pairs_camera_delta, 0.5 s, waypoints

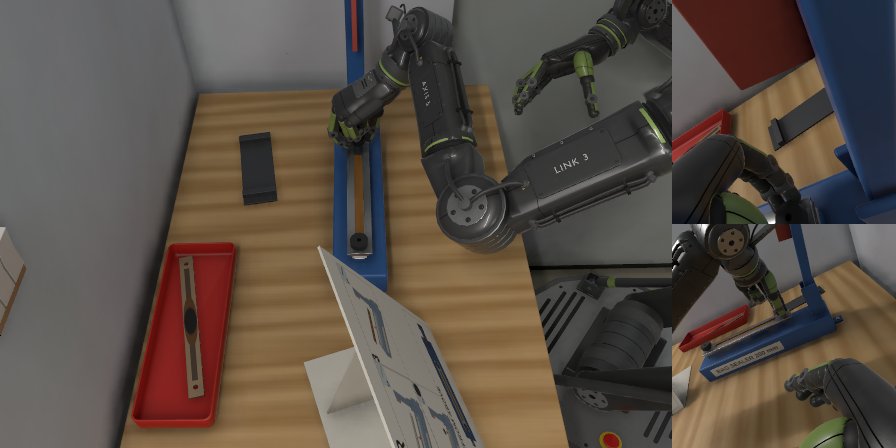R 364 -193 1045, -22 96 -16, -93 -16 32, 96, tips 15 -12 123, 21 106 124, 4 106 125, -13 107 122, -28 104 102. L 35 -149 1080, 5 62 78, 98 -18 9, 20, tips 15 -27 125, 24 -62 126, 7 -61 126, -10 -43 56, -22 -42 51. Base. Camera 839, -5 -63 -78

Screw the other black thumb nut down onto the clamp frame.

R: position x=+0 y=+0 z=+0 rotation rx=+0.0 ry=-0.1 rz=+0.0 thumb thumb_x=+0 thumb_y=+0 thumb_z=+0 | L: position x=+1 y=+2 z=+2 rotation rx=+1.9 ry=+25.7 rz=+31.8 grip=-15 thumb thumb_x=+3 thumb_y=-13 thumb_z=-3 index index_x=-1 index_y=+7 index_z=-2 middle middle_x=+0 middle_y=+6 middle_z=-2 ring ring_x=+0 ring_y=+0 ring_z=+0 little little_x=+1 little_y=+1 little_z=+1 | base forward=+0 left=+0 turn_left=+0.0
